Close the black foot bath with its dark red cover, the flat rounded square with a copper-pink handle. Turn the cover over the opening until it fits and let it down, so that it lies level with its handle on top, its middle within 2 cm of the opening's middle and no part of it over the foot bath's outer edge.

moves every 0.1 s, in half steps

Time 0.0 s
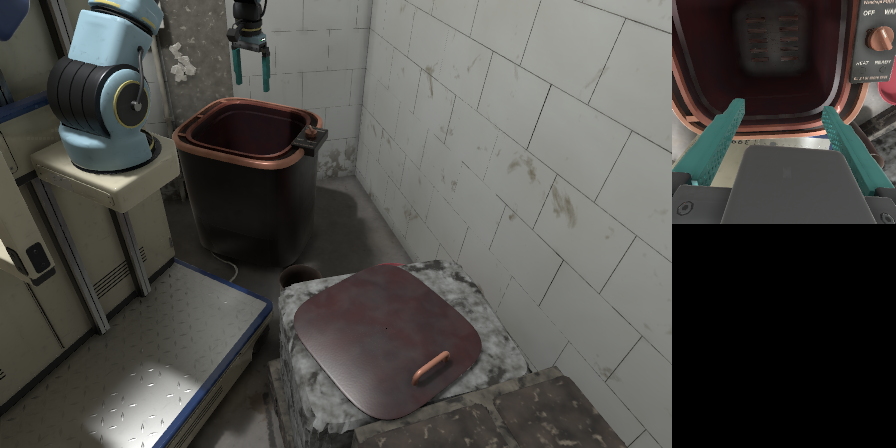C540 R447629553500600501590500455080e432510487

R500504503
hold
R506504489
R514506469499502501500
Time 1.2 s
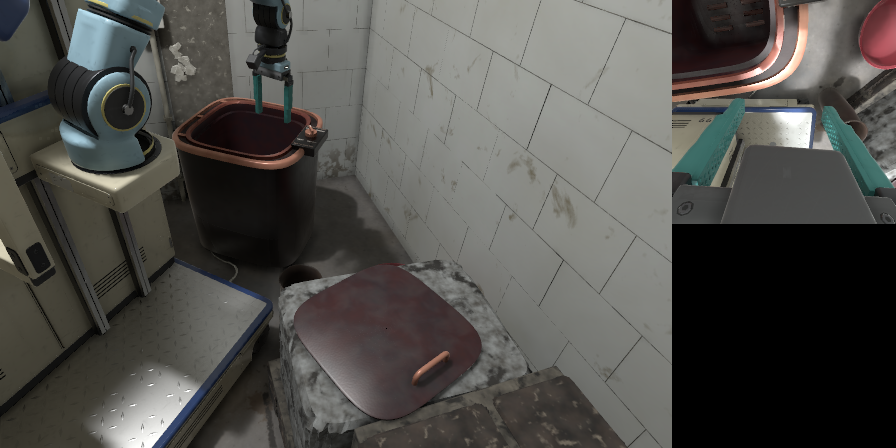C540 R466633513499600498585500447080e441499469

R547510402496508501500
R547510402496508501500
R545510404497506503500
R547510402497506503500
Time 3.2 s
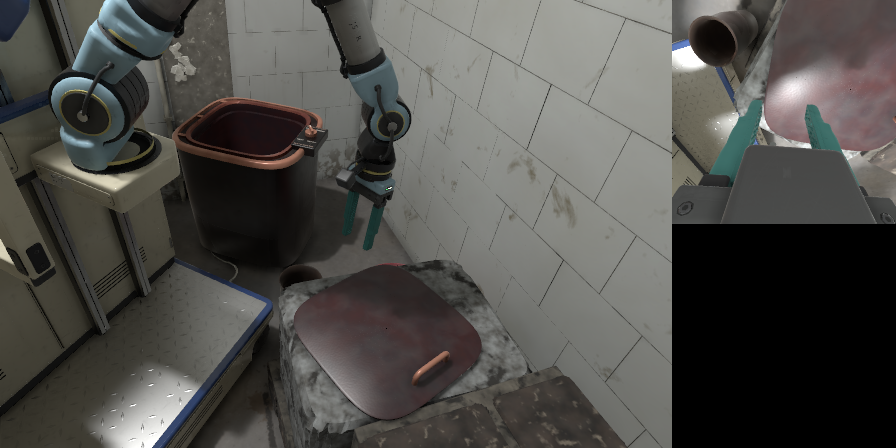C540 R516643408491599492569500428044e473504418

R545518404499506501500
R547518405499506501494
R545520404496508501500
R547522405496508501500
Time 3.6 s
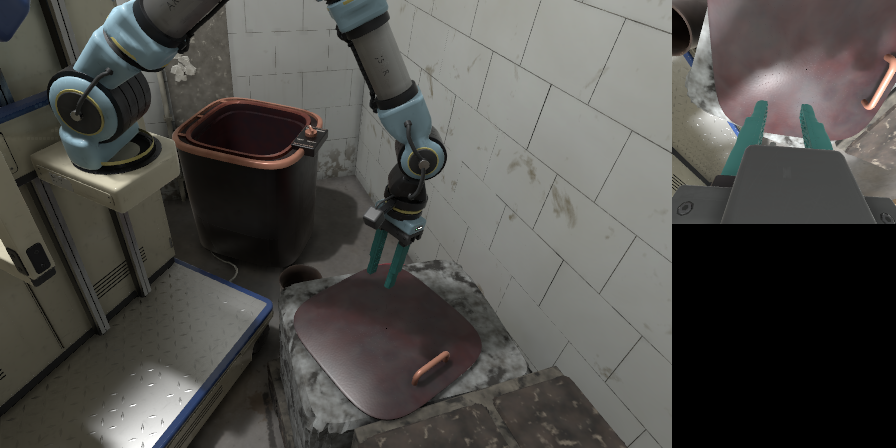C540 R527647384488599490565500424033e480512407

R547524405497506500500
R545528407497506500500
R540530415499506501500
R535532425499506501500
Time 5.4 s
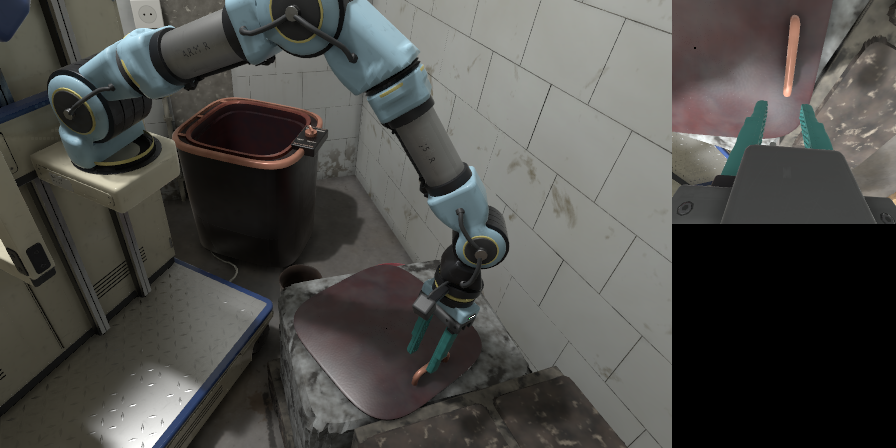C540 R542659353486598489560500420033e491534389

R497524500
R497544497499500499500
R497552497
R497550497499500499500
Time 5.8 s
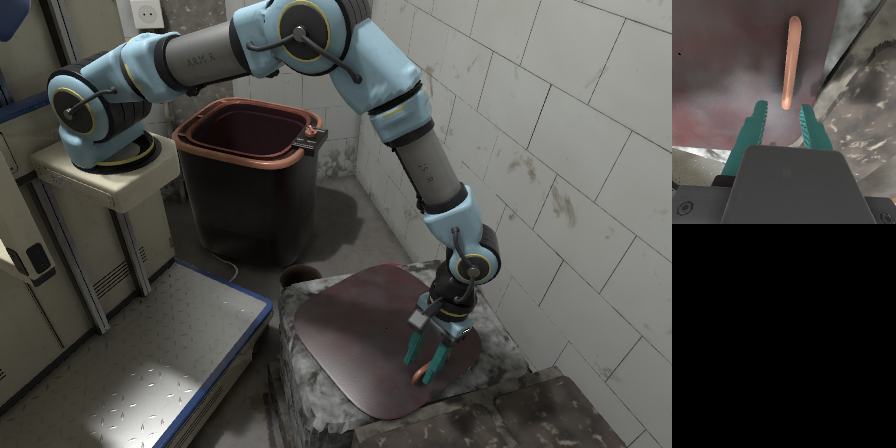C540 R541667353486598489560499420033e493539388

R497542500
R499530501
R499516501
hold
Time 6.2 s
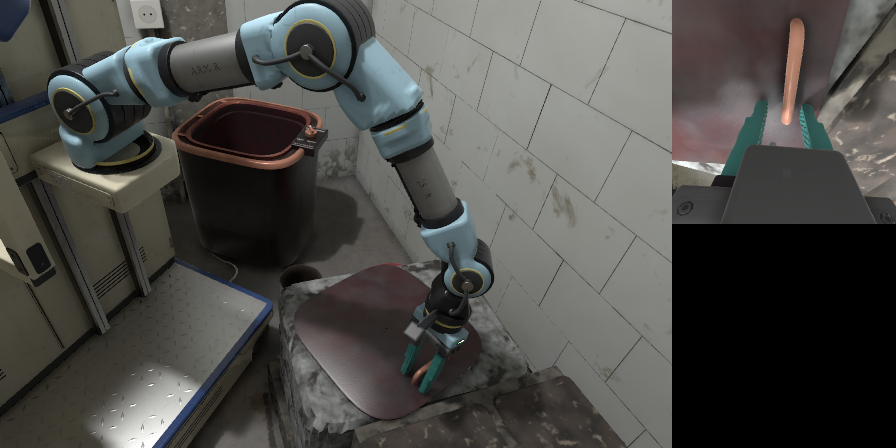C540 R541673352486598489560499420033e495543387

hold
R501500501499500499467
hold
R499500501
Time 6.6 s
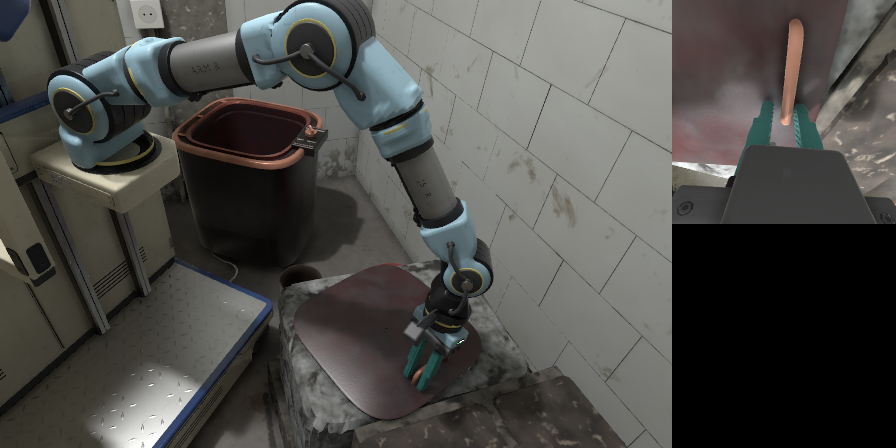C540 R541673352487598488560498420021e495543388

hold
hold
hold
hold
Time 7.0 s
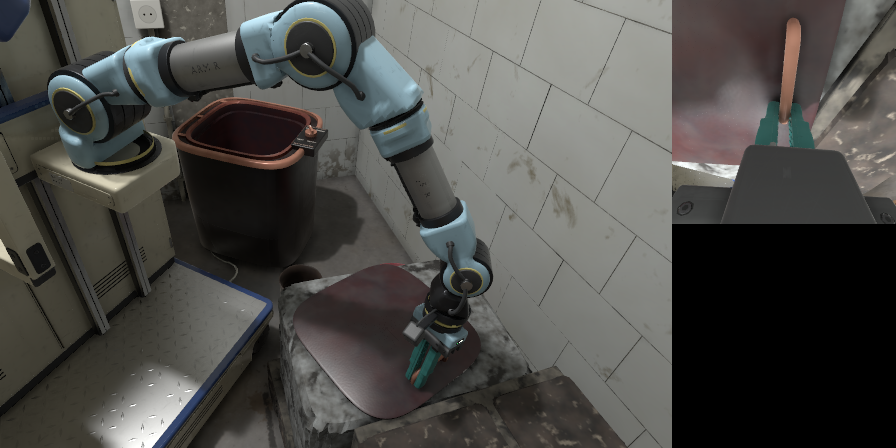C540 R541673352487598488560498420009e495543388

hold
R500490503
R500478503
R500464503
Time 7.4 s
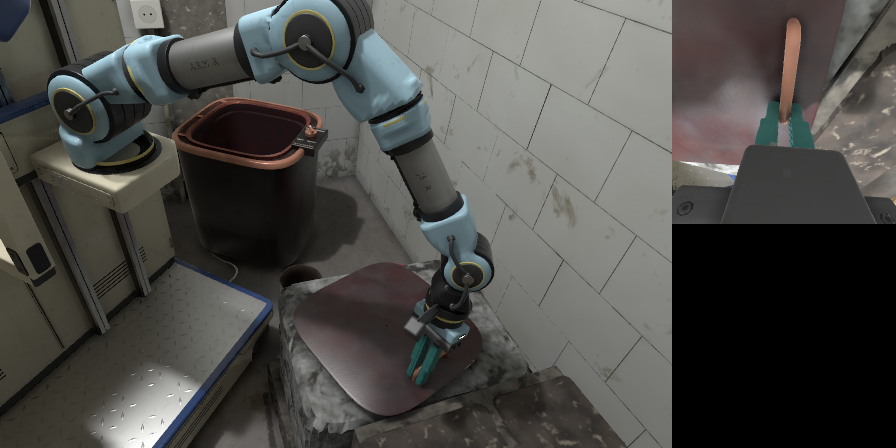C540 R541670352487598488560498420009e495541388

R499456501
R499456501504500501500
R499468501
R500482500501500501500
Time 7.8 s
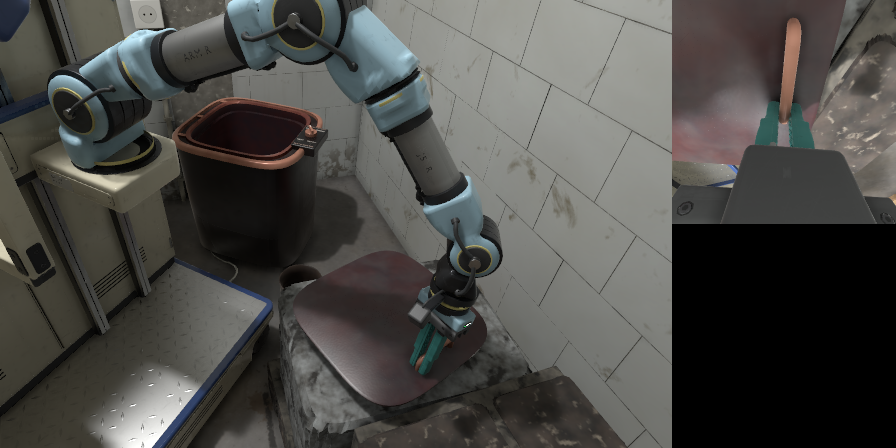C540 R541662352487599489560499420009e492536388

R500494503
hold
hold
R492492523500502500500
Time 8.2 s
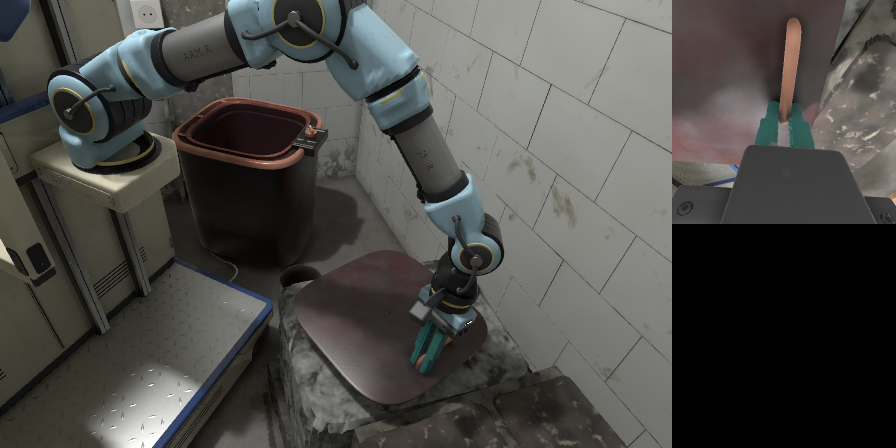C540 R541662352487598488560499420009e492535389

R484482547501506501500
R476472572501510501500
R469468588501512501500
R465466600503512500500
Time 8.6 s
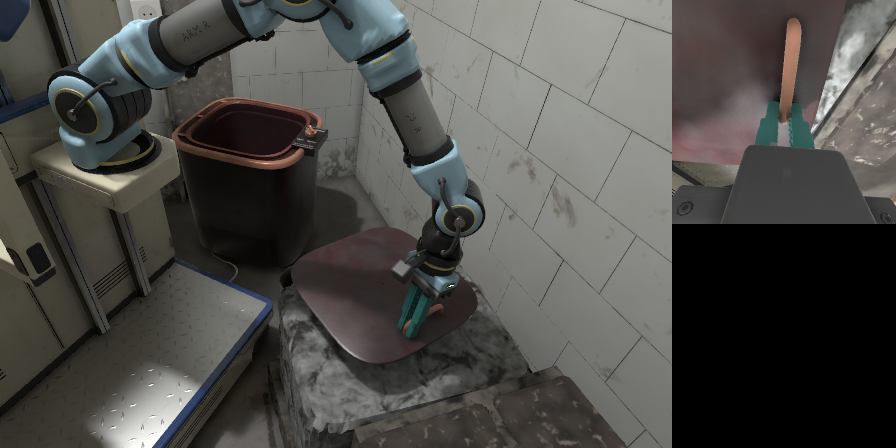C540 R536656369486598489554498416009e490527397

R462466603501512501500
R461470605501514501500
R458476605501514501500
R455484605501514501500
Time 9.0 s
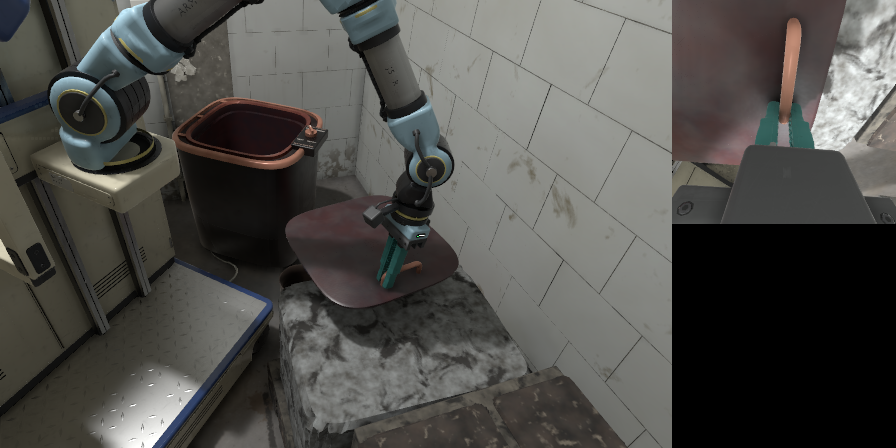C540 R527650391486599491544498410009e484516411

R455488605503514503500
R452494605503512503500
R453496603501512501500
R451500603501514501500
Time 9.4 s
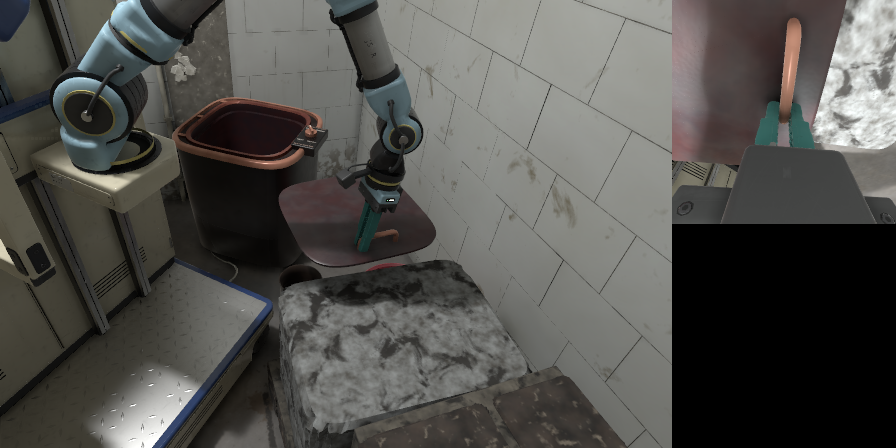C540 R519649410484598492536499407009e480511424

R449500602503514500500
R448500603503514500500
R446500602501514501500
R444500599501512501500
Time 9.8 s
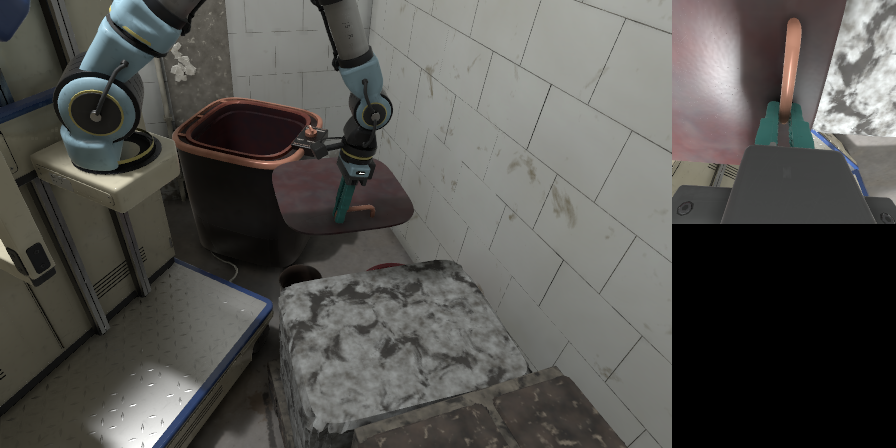C540 R507649432483598494525499403009e475507436

R442500600501512501500
R442500600503514500500
R441502596503514500500
R439500598503514500500
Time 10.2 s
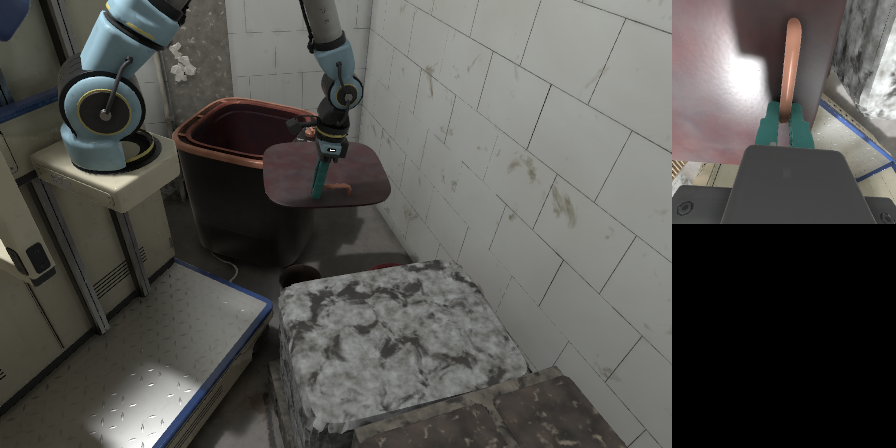C540 R493649456483599497514499401009e468505448

R439500598501514501500
R435500596501512501500
R435502593501512499500
R435502593501514499500
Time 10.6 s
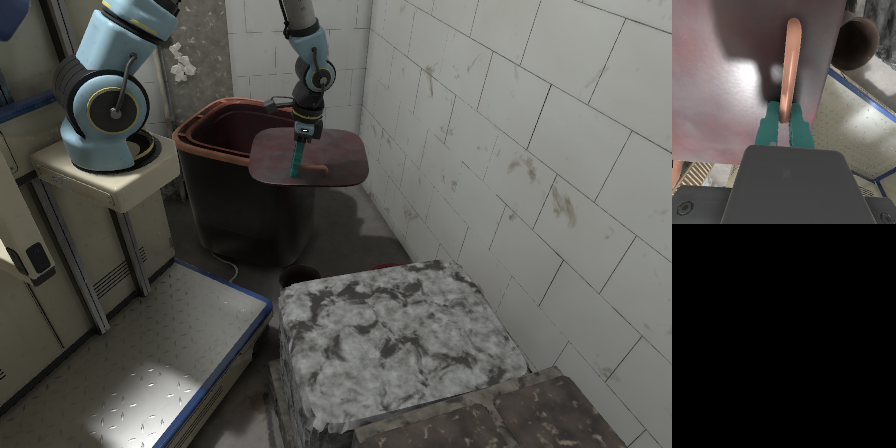C540 R480649476483599498503499400009e460504459

R434502595501514501500
R432500593501514501500
R432500591503514500500
R429502591503512500500
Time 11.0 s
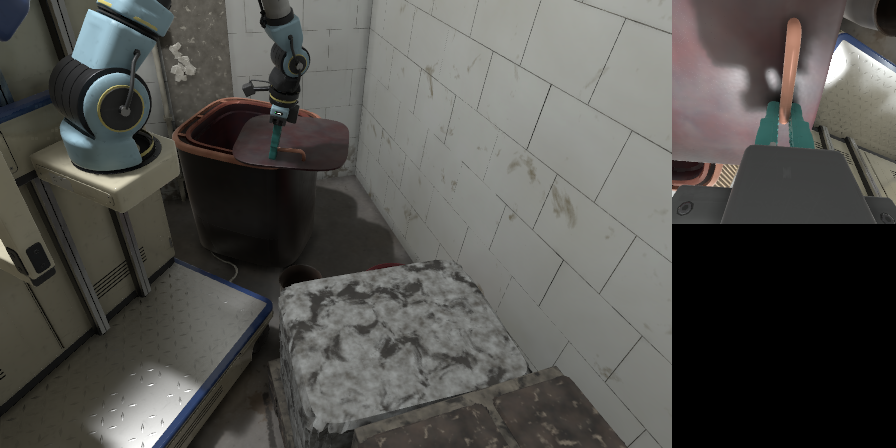C540 R465649496482598500492499400009e451505470

R428502592503512500500
R428502589501514499500
R427500588501514499500
R425502586503514500500
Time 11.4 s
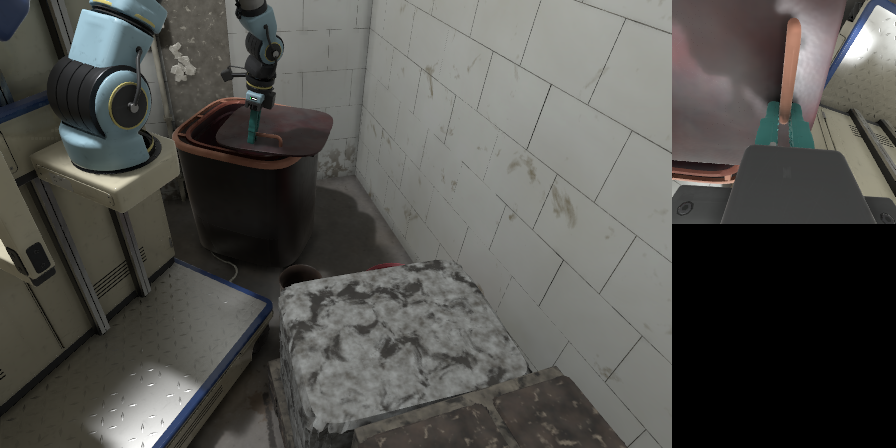C540 R451649512483599502483499401009e439506480

R425502586503514500500
R424502585503512500500e460506523
R425502584503512500500e475506517
R431510575501512499500e490512516
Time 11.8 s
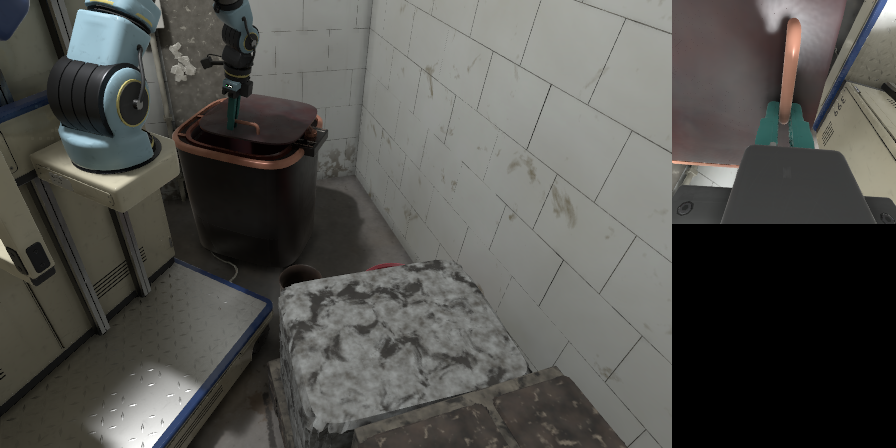C540 R433649532483598504472499404009e429510488

R439520564501508499500e501516516
R453532550503504500500e509522517
R468536535e513522516
R482534521e516518510
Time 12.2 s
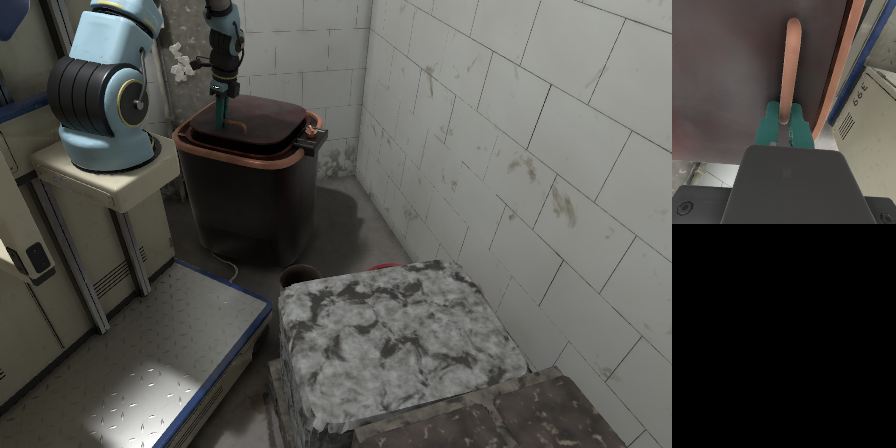C540 R424655541483598505469499405009e429516494

R492526511e516510504
R497514506e511500497
Re506492492
hold
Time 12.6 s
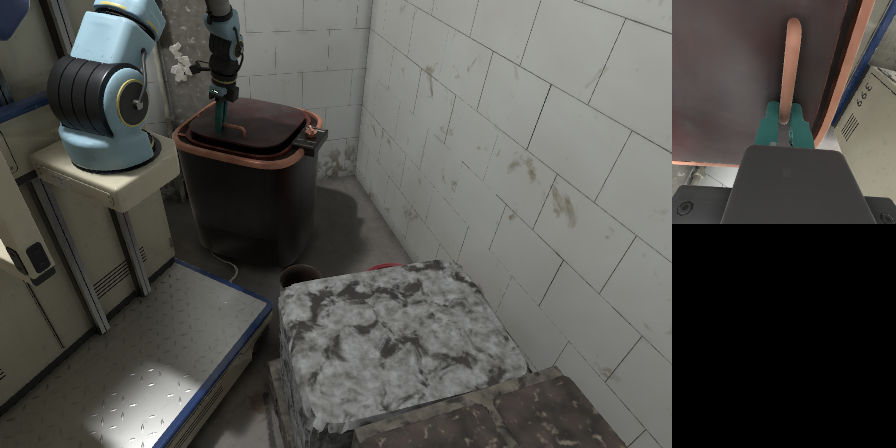C540 R423657542483598505469499405009e431519496

R499502501
R499504501501500496500
R500506503e508494492
R501510504503500497500
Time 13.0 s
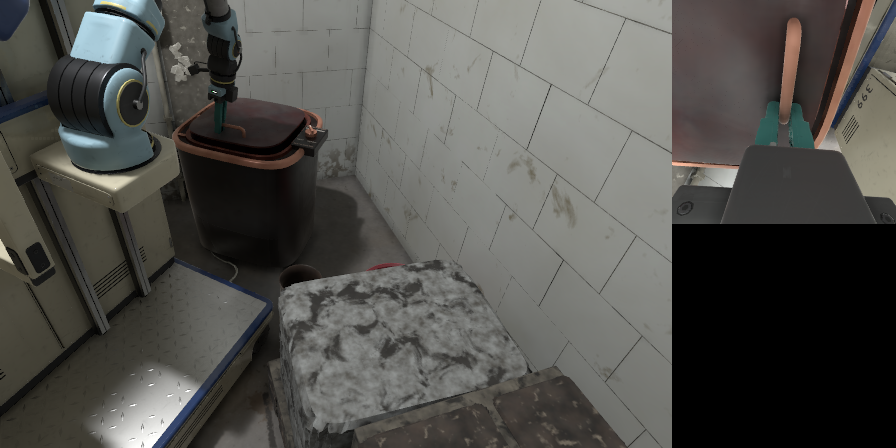C540 R423658542484599505469500405009e430519496

R503514506
R500514506
R501512507503500497500
R501512504
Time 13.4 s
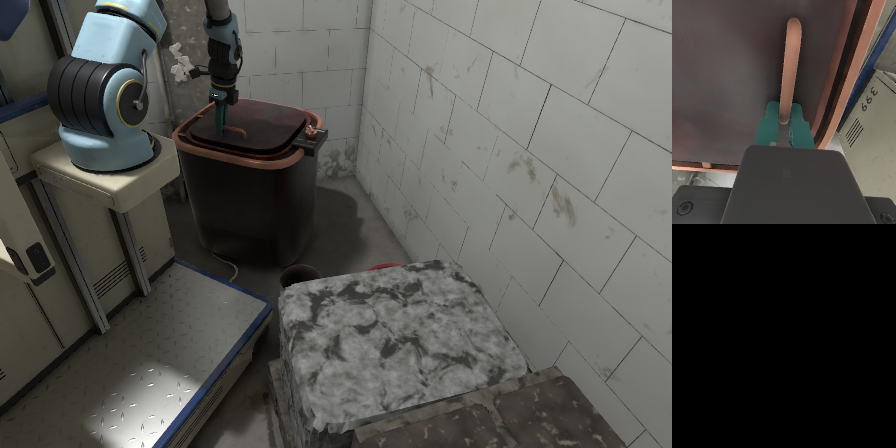C540 R423660543485599507469502405009e431520497

R500514503
R500514503503500500500
R501512504
R500514503501500499500
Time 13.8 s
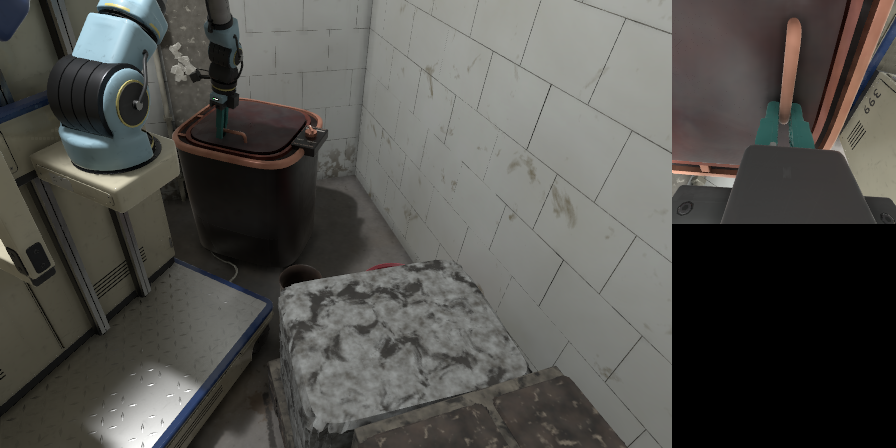C540 R424663543485599507469502405009e432522498

R500514503
R500514503
R500514503
R499514501
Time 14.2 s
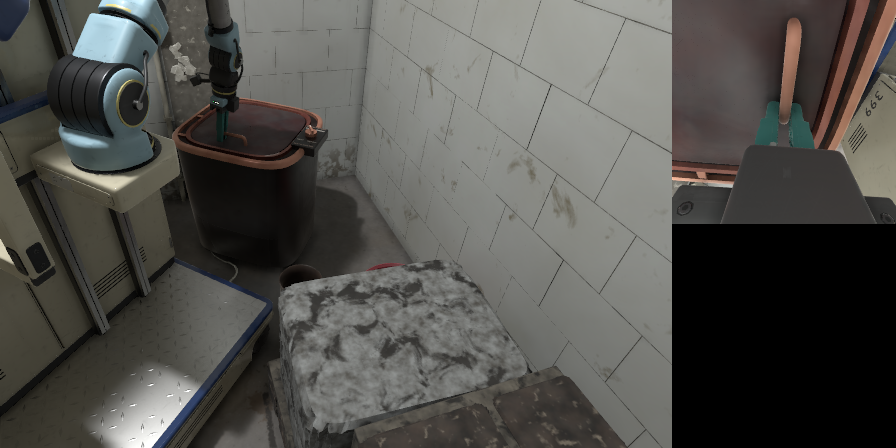C540 R423666543485599507469502405009e432524500

R499512501
R501512501
R501514501
R500514503
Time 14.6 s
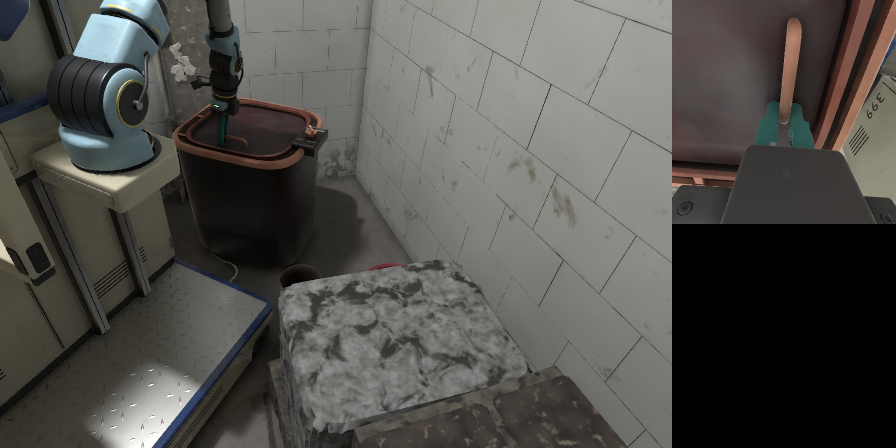C540 R423668543485599507469502405009e433526501

R500514503
R500514503
R500514503
R500512503
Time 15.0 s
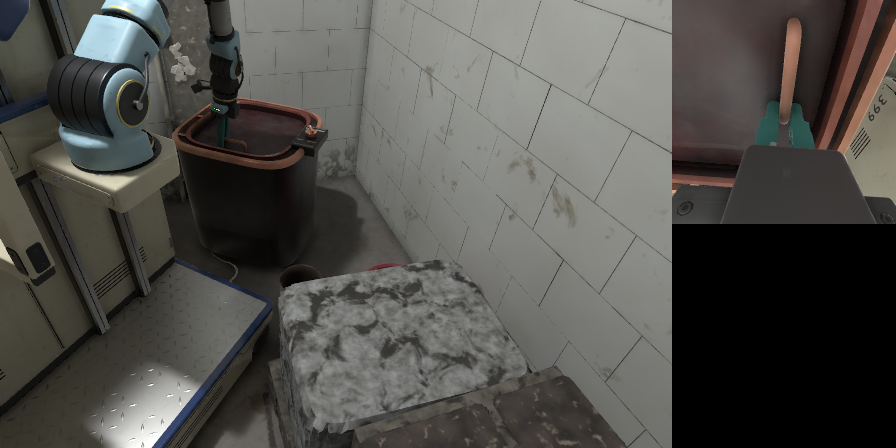C540 R423670543485599507469502405009e433528502

R500514503
R499502501501500499500
R500502500
hold
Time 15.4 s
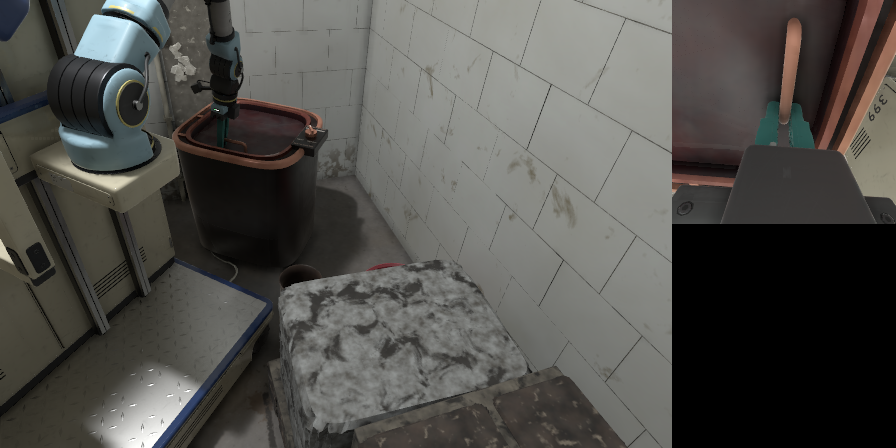C540 R423670543484599507469502405009e433528502

hold
R500502503
hold
R500502503501500499520
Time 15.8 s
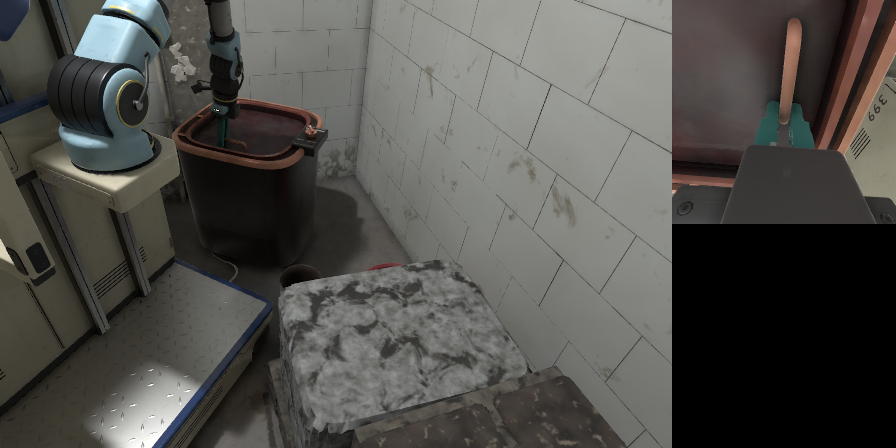C540 R423670543484599507469502405009e433528502

R500504503499500499500
hold
hold
hold
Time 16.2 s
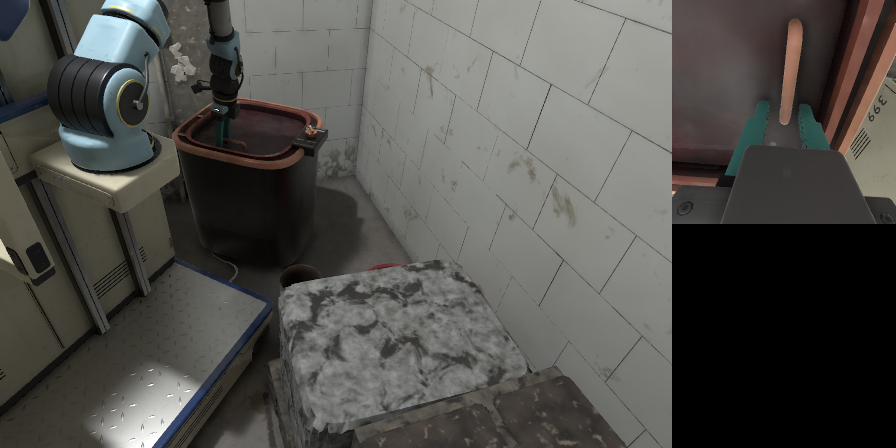C540 R423671543485599507469502405029e433528502

R499492501
R499472501
R501450501
R501430501500500500540
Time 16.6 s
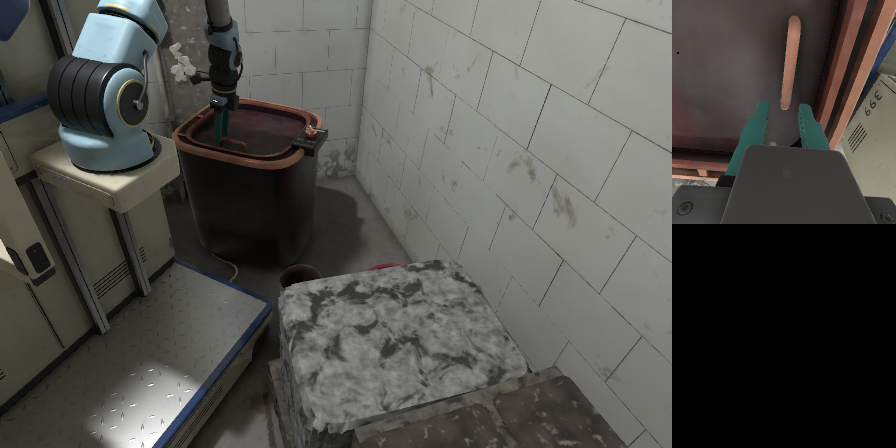C540 R424662543485599507469502405030e431523499

R497418494500500500540e499428442
R496414484500500500540
R496420470500500500536
R493432456
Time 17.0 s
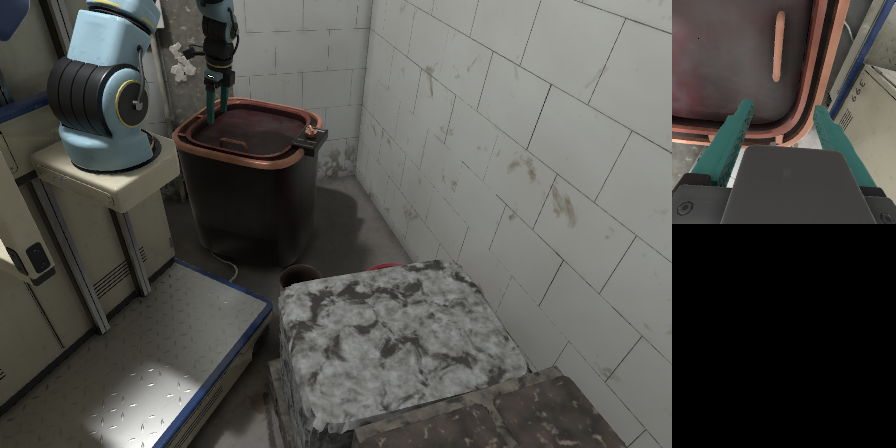C540 R423644538485599508469503405066e429509488

R491450455
R494466463
R497482477
R499494490
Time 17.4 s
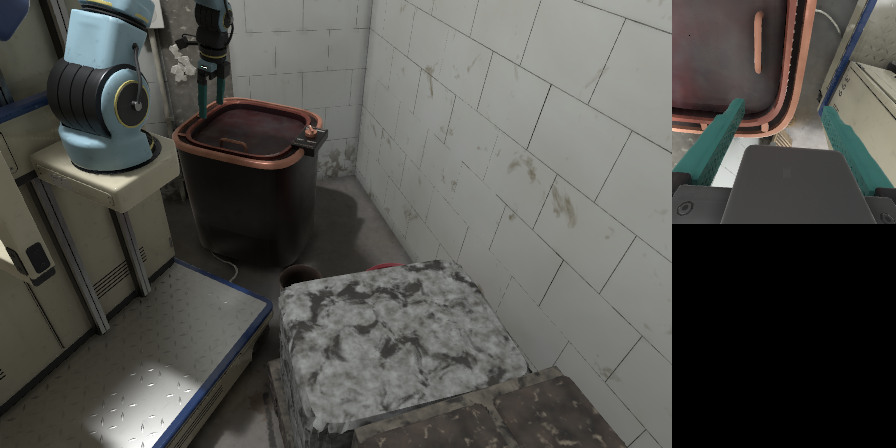C540 R422637531485599508469503405080e427501479

R499502499
hold
hold
hold
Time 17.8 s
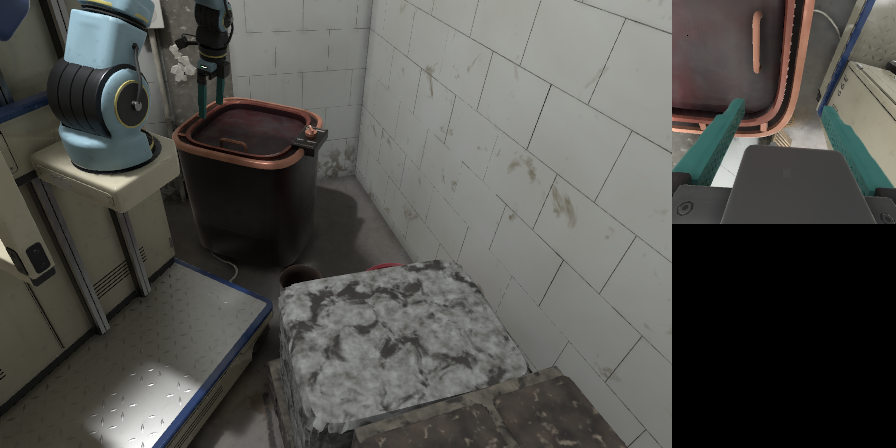C540 R422637531485599508469503405080e427501478

R500504503
R500506503
hold
hold
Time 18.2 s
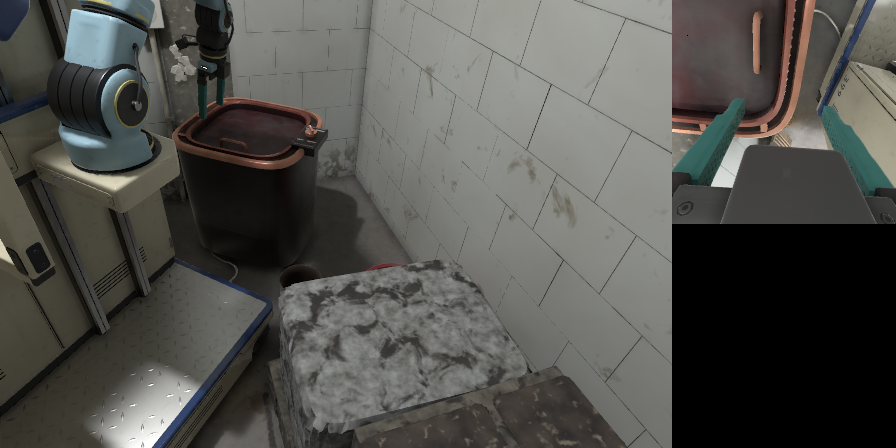C540 R422637531485599508469503405080e428501479

hold
hold
hold
hold
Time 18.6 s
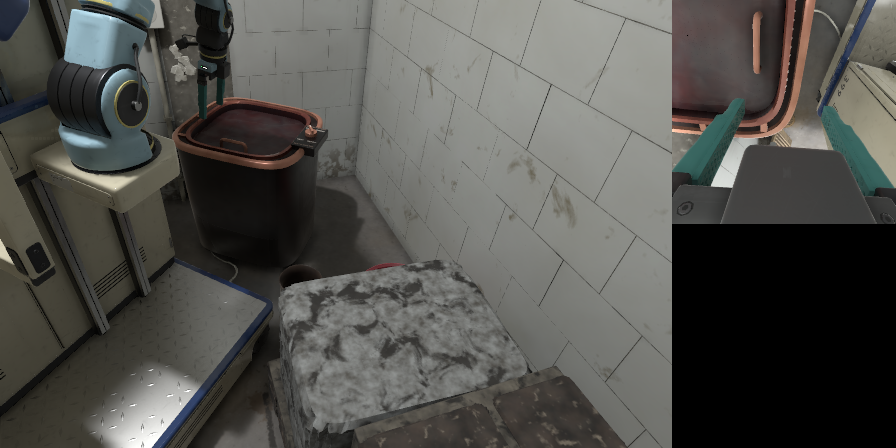C540 R422637531485599508469503405080e427501479

hold
hold
hold
hold
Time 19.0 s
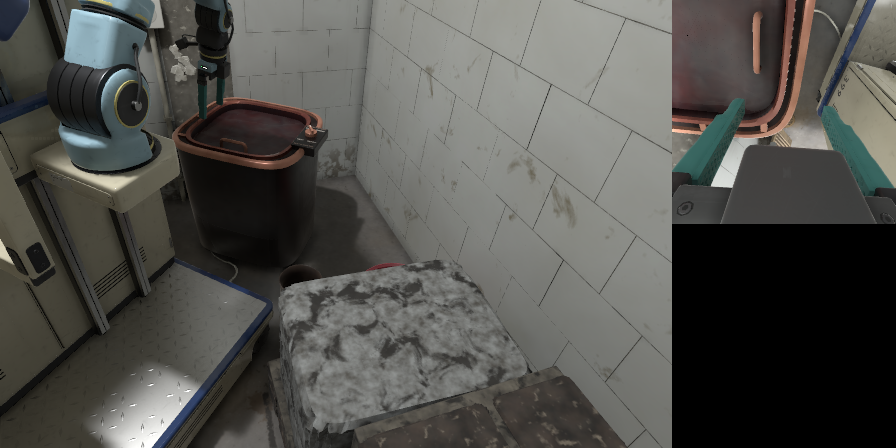C540 R422637531485599508469503405080e427501479

hold
hold
hold
hold
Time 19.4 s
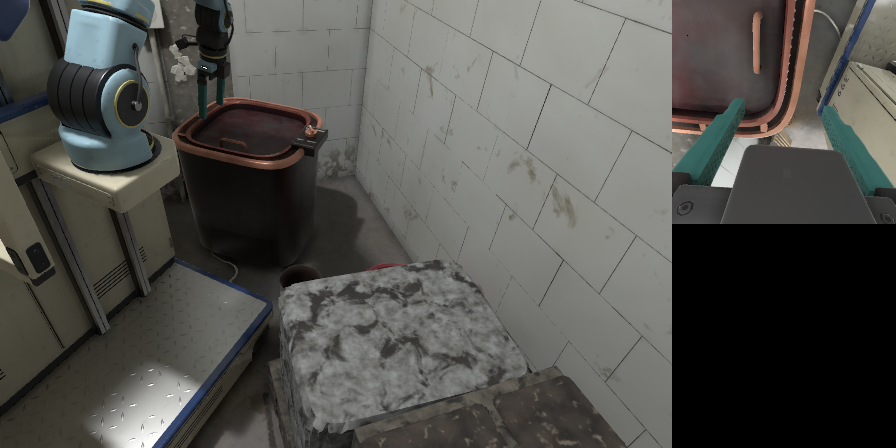C540 R422637531485599508469503405080e427501479

done
